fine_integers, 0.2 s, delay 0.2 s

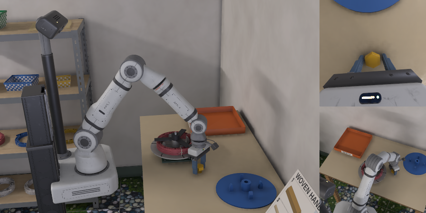R 533 -181 19, 1 0 -100, -78 -63 0, 54. Base. Camera 45 -1660 1002, 19 90 -40, 97 -23 -4
53309,-18083,1895,-28333,13541,-87,5440,0,0,0

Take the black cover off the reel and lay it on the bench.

52936,-16812,8520,-28920,13408,-1811,5440,1,0,0
